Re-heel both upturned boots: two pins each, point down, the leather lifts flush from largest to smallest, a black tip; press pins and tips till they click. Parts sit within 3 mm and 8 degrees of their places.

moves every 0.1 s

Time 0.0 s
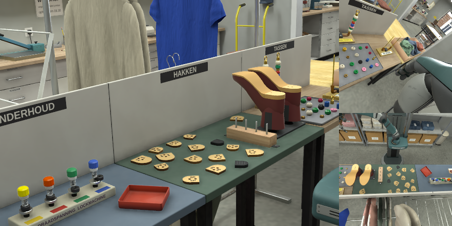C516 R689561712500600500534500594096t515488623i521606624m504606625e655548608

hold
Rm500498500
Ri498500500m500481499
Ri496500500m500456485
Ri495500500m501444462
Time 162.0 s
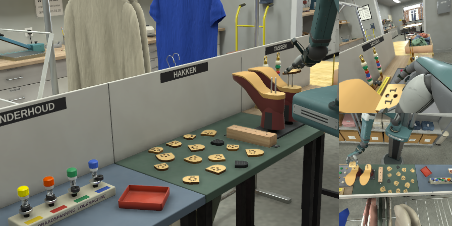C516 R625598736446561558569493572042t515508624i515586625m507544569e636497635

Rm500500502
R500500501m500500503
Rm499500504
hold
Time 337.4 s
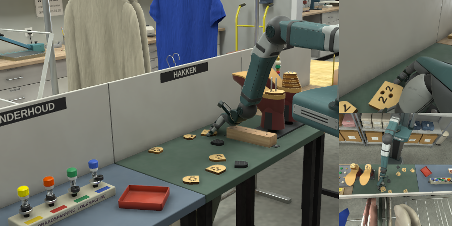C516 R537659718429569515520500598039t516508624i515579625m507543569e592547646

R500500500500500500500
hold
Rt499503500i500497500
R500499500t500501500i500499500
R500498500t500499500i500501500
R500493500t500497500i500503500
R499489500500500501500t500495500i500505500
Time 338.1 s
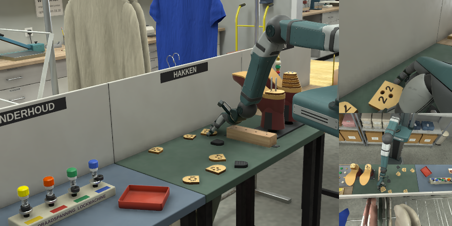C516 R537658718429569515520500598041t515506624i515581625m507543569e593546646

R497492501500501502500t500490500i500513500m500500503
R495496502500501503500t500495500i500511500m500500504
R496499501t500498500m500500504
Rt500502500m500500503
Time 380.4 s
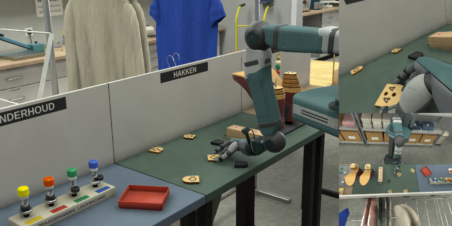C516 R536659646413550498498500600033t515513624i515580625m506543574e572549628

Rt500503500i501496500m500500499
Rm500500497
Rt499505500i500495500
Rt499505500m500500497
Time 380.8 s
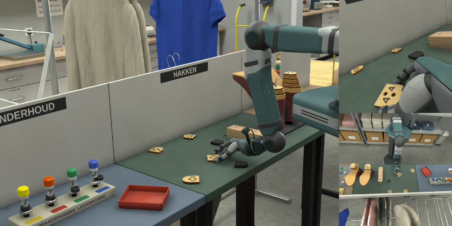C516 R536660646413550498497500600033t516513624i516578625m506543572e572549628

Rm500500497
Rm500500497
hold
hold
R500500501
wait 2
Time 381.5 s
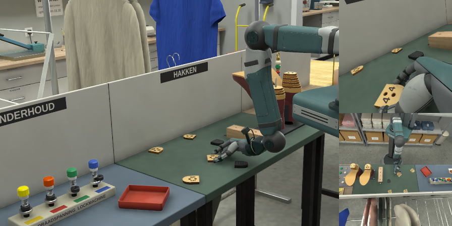C516 R536659646413550498498500600032t516513624i515578626m506543568e572549628

hold
R500499500
hold
R501497500
R501489501
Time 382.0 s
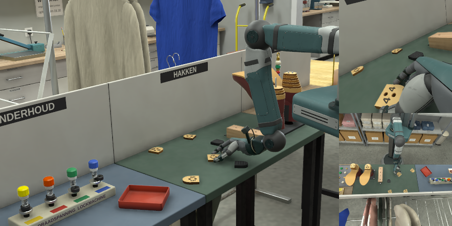C516 R537658646413550498498500600032t515513624i515578626m506543568e572548628

R502479503500501500500
R510470510500503500500
R519464518500506500500
R528463526500509500500
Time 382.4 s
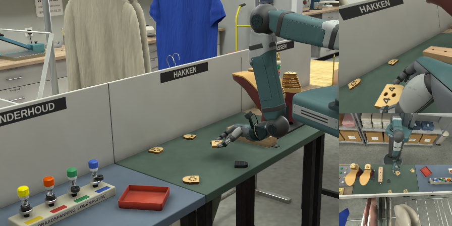C516 R542645652414550504504500600032t515513624i515578626m506543568e576536630

R533465532500511500500
R535467534500512500500
R535467534500512500500
R535467534500512500500
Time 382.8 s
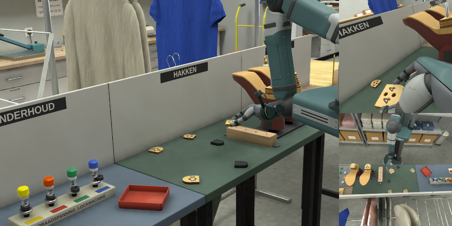C516 R557630666415550518521500598032t515513624i515578626m506543568e590520635

R535467534501512500500
R536467534501512500500
R536468535500511500500
R536467535500511500500
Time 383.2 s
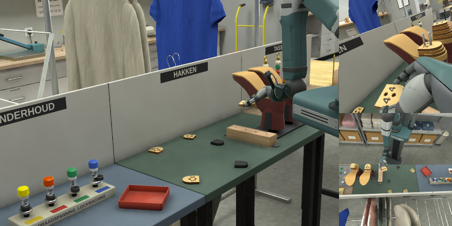C516 R572616681420550532538500593032t515513624i515578626m506543568e605506635

R535467535500511500500
R535467535500511500500
R536467535500510500500
R537468535500510500500
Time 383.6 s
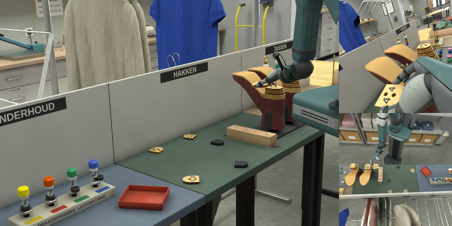C516 R587602697426550544551500586032t515513624i515578626m506543568e619494628

R537471535500510500500
R536478534501509500500
R532487530501508500500
R521501520500505500500
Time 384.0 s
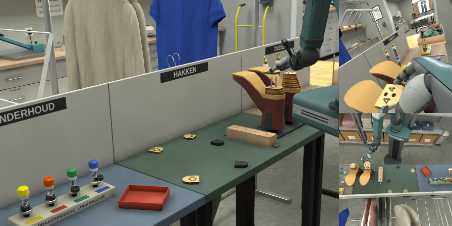C516 R601594710431550553562500579032t515513624i515578626m506543568e627489625

R510511508
R503509502
R501503500
R501501499500500500500
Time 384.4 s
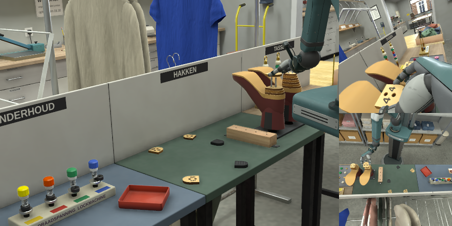C516 R603597711432550554562500578032t515513624i515578626m506543568e627491628

hold
hold
R501501500500501501500
R502503499500502502500
R502505499500501502500
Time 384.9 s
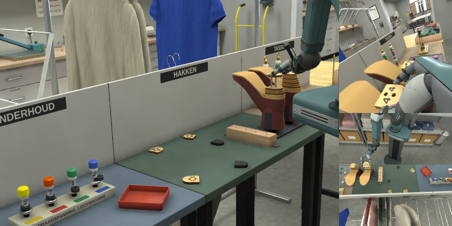C516 R603598711432549555563501577032t515513624i515578626m506543568e628492628

R502506499500501502500
R501507500
R500507500
R500505500
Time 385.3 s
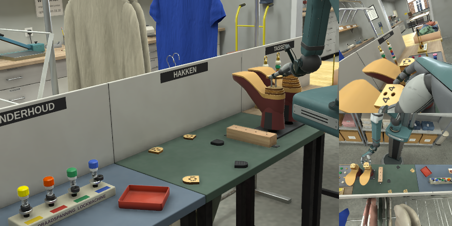C516 R603600711432548555564503577032t516513624i515578626m506543568e627494631

hold
hold
hold
R500499500t499503500i500498500
R500498500t501500500i500499500
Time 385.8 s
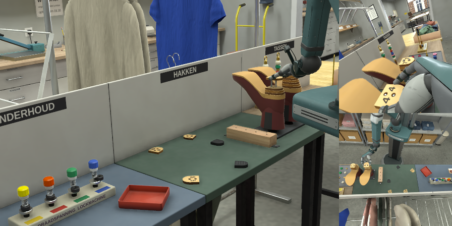C516 R603601711432548555564503577033t515513624i515578626m506543568e627494631

R501493500t500498500i500502500
R501488500t500496500i500504500
R500491500t500497500i500505500
Rt500499500m500500503
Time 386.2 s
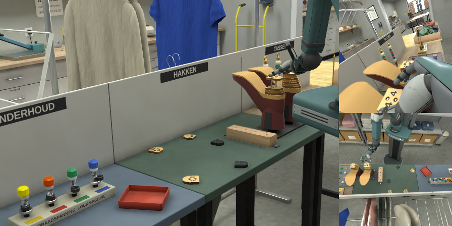C516 R604597711432548555564502577037t515510625i515582626m506543568e628492628

Rm500500505
Rm500500505
R501499500499500499500t500506500i500495500m500500504
R500499500498499498500t500512500i500489500
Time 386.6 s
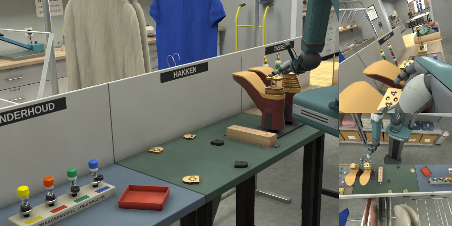C516 R604597711432548555564503577037t515511625i515583626m506543573e628492628

R499499500497498495500i500489500
R499499501494496491500t500504499i501496499
R499498502491494488500t501515497i502485497m500500498
R498497503489492485500t500501499i500495499m500501500
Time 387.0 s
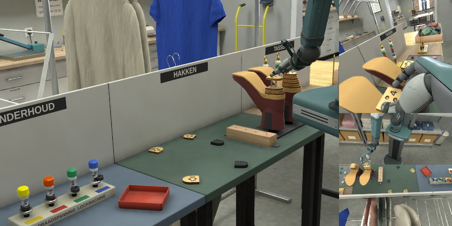C516 R603597711435558549561502579022t515521624i515573625m506543574e628488624

R497497503489490482500t501511498i501486497m500500498
R497497503490488482500t499495501i499505501m500500501
R498498502492488483500
R498498502494489486500i499508502
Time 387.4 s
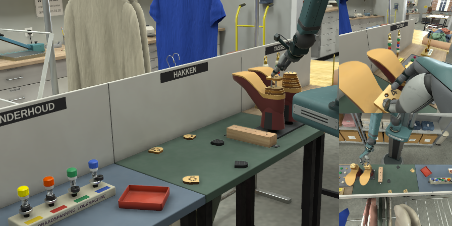C516 R603597712448581526546501589015t515525624i516568625m506543574e629485620

R498500502496492490500
R499508501498496495500
R500515500
R500519500500500500500
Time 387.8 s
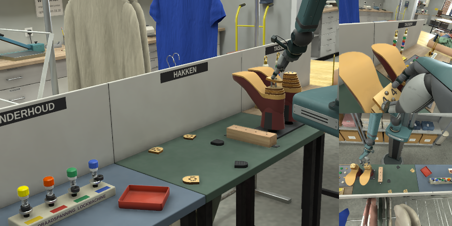C516 R603599712454587519539500592019t515523624i515570625m506543574e629486621

R500521499t500500501
R500519499
R500515500
R500509500
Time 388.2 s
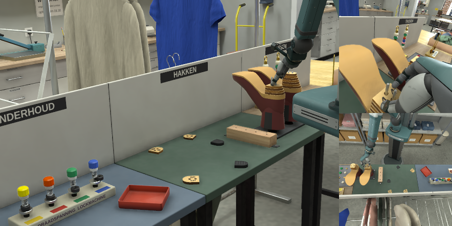C516 R603606712454586520539500592019t517523625i515570625m506543574e628489625

R500507499t498500500
Rt497500500i499501500
hold
R500505500t496493500i499507500
R501496500t496479499i499521499
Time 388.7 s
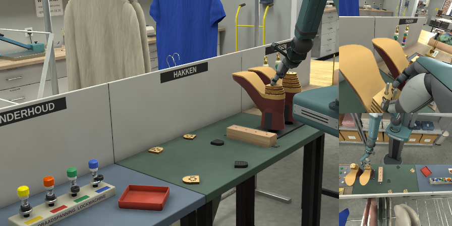C516 R602606711454587519539500592021t516522625i515573625m506543574e628489625

R500485499500499499500t496473499i499526499
R493473491500496498500t499480499i500517500
R484470480498492495500t501494500i501503500
R473484469497485491500t502502500i501496500
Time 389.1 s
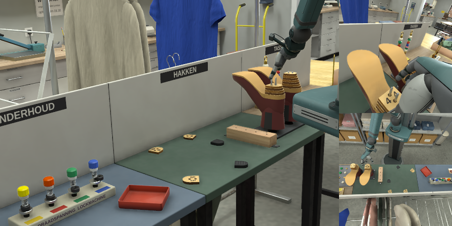C516 R598596706457589514530500595054t514500624i515593625m506543574e628484617

R464503459497479489500t501504500i500496500
R460516455498477488500t501503500
R459521454499476489500
R459523454500475489500
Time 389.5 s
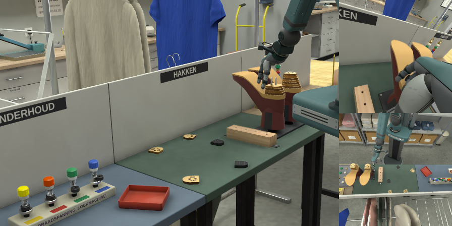C516 R583603686472596499496499600049t515503624i515591625m506543574e623481611

R459524453501474490500
R458525452502473490500
R458525452503473491500
R458524451504473491500
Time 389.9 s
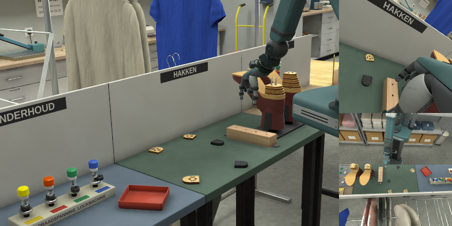C516 R569612669486599495462499592049t515503624i515591625m506543574e613484611

R458524451504472492500
R458524450505471492500
R458525450506471493500
R459525449507471495500
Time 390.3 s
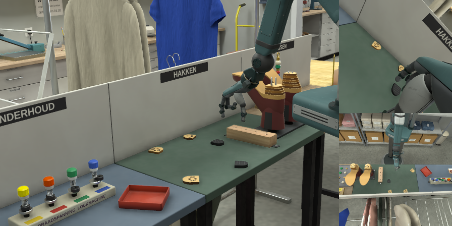C516 R550624647501600502423500564049t515503624i515591625m506543574e600488609

R460524449507472495500
R460524449508472496500
R460525449508472497500
R461525448508473498500
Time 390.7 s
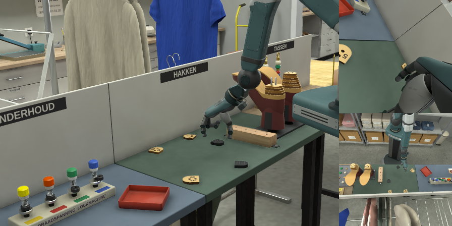C516 R534634627505599515404500528049t515503624i515591625m506543574e585496604

R461525448507475499500
R461525448506477500500
R462525449505479501500
R467526454504482501500
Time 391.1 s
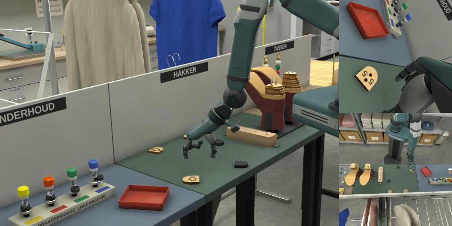C516 R518645607499597525400500495049t515503624i515591625m506543574e572506594

R473528462503486501500
R484525476502492501500
R493520489
R498510496500499501500
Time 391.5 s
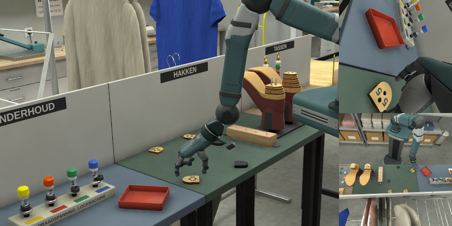C516 R512654599496596527401500484049t515503624i515591625m506543574e564516589

R500503498
hold
hold
R499505500t500506500i500494500
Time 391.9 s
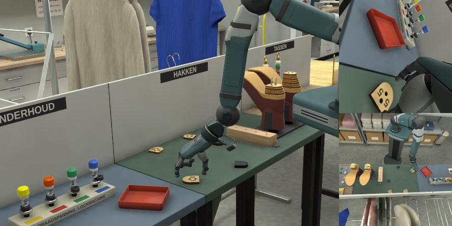C516 R512654599495596527401500484049t515503624i515591625m506543574e563517589

R499509500
R500510499t500506500i500494500
R500508499t500505500i500494500
R500504500t500505500i500494500
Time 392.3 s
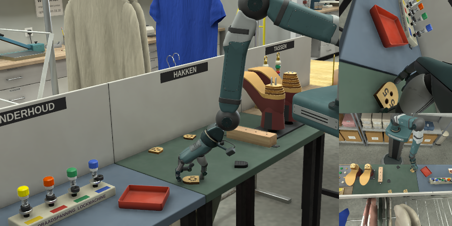C516 R512658599495596527401500484037t515510624i515582625m506543574e561521589

Rt500505500i500494500
Ri500495500
Rt500499500i500499500
Rt501503500i501497500m500500498
Rm500500497
Rt500505500i500496500m500500497
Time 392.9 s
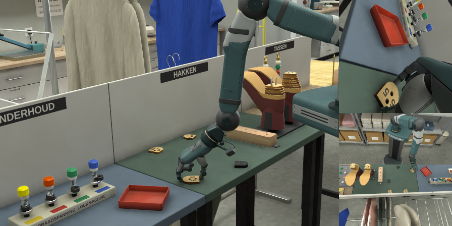C516 R512659599495596527401500484034t515512624i515579625m506543573e561521589

Ri500496500m500500497
R500500501497503499500m500500497
R500500501494507499500
R500500502491512499500
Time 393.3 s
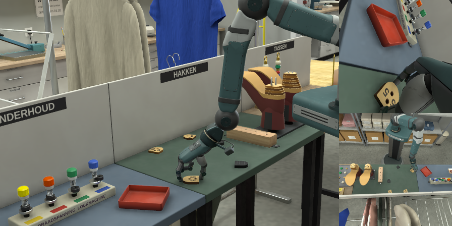C516 R512659599497597524401500489033t515513624i515579625m506543569e562521589

R499500503488517500500
R500500503486520501500
R500500503484522502500
R501500503484523503500
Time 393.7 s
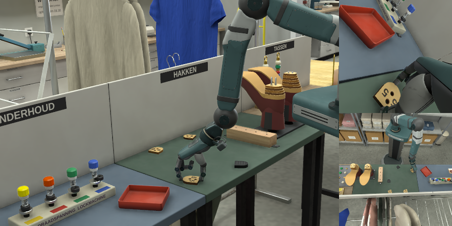C516 R512658599500600503402499518033t515513624i515579625m506543569e562520591

R501500503485522504500
R502500503485522505500
R503501503485522507500
R503501503485522509500
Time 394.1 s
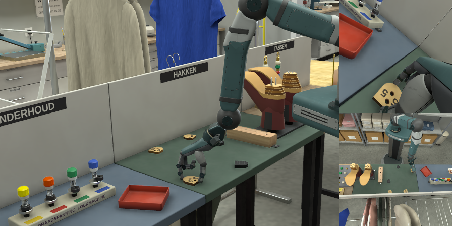C516 R512659599489598482413500550033t515513624i515579625m506543569e562521593

R503501503485521510500
R503501502486520512500
R503501502486518513500
R503502501488515513500
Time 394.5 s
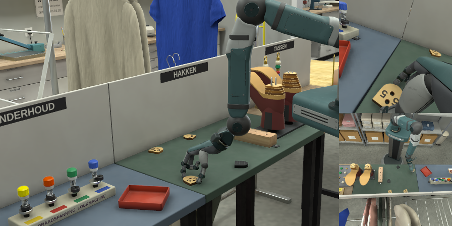C516 R512658600469590469430500571033t515513624i515579625m506543569e561526595

R503502501490512512500
R502502501493508509500
R501501501496504505500
hold
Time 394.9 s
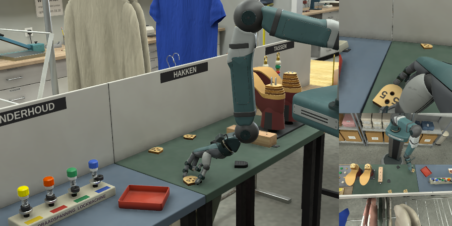C516 R512659600450579465442500582033t515513624i515579625m506543569e559531596

R501501500
R501501500500500500500
hold
R500500500t501503500i500497500
Rt500501500i500499500
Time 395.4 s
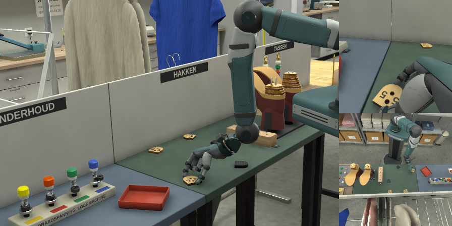C516 R513659600450579464443500582034t515513624i515579625m506543569e559531596

R500498500t500499500i500501500
R500492500501498499500t500497500i500503500
R499487500504496496500t500495500i500505500
R498490499508491491500t500493500i500508500m500500503
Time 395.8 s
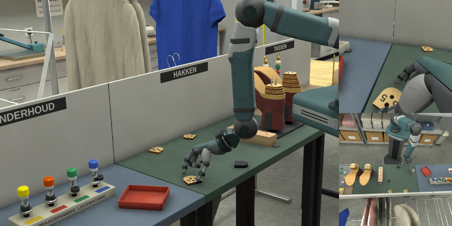C516 R513656600453581465440500580037t515510624i515582625m506543569e560527596

R497495499511486487500t500495500m500500504
R497498498514482486500m500500504
R497498498515480486500m500500503
R497498498515479488500
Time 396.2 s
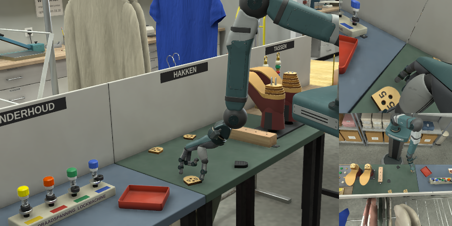C516 R512655599478594474422499563045t515505624i515588625m506543573e563520594

R498499497515478490500
R498499497516477491500
R498499497516476493500
R499499497517476495500
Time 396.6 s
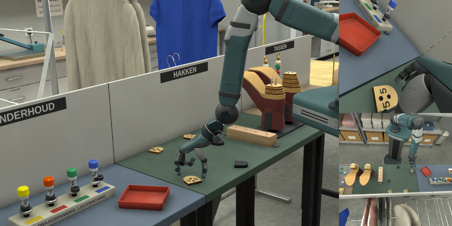C516 R512655599498600496404499528046t515505624i515588625m506543574e564517592

R500500496517476496500
R500500496517475498500
R500500496517476500500
R501501496518476501500
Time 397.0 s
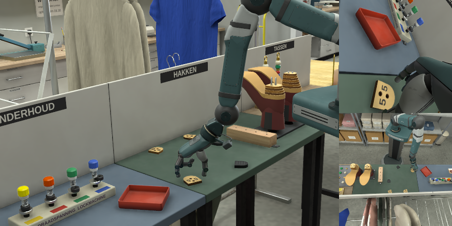C516 R512655599497598522400499491046t515505624i515588625m506543574e563517589

R502501497519477503500
R503501497519478505500
R503501497519479506500
R503502497517483507500
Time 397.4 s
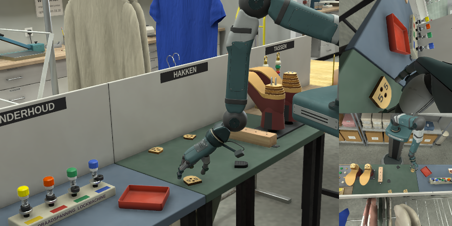C516 R513655598482589543407500463046t515505624i515588625m506543574e562519587

R502502498514487507500
R501501499510491505500
R500500499506495503500
hold
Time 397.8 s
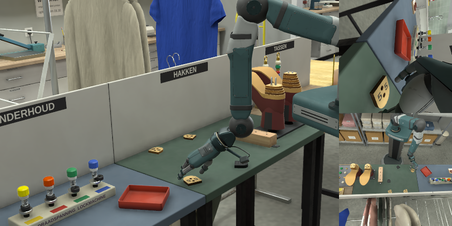C516 R513655598469579553414500449046t515505624i515588625m506543574e560523586

hold
hold
R502505500t500505500i501496500
R503509500
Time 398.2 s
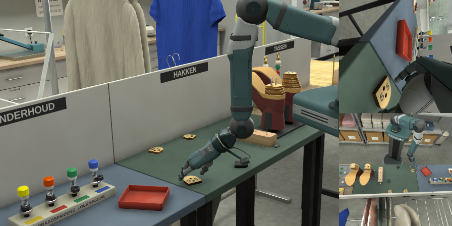C516 R513657598469579553414500450043t515507624i515586625m506543574e560524586

R501509500i500495500
R500507500t500504500i500495500
R501505499t500504500i500495500
Rt500504500i500495500
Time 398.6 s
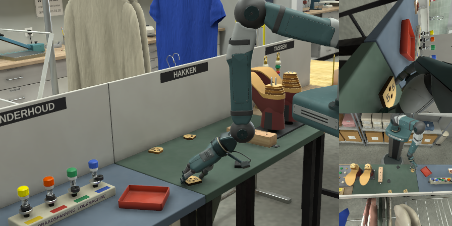C516 R513659598469579553414500450036t514511624i515581625m506543574e558527587

R500500500i500495500
Rt501504500i500495500
Rt501504500i500495500
Rt501504500i500495500
Rt501502500i501497500
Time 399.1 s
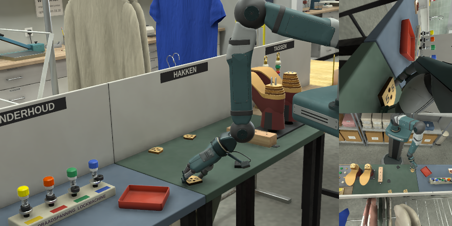C516 R513659598469579553414500450031t514514624i515576626m506543574e558527587

Rt501503500i501496500m500500498
R499500500497502498500t501505499i501495499m500500497
R499499500493506496500m500500497
R498498502488511494500m500500497
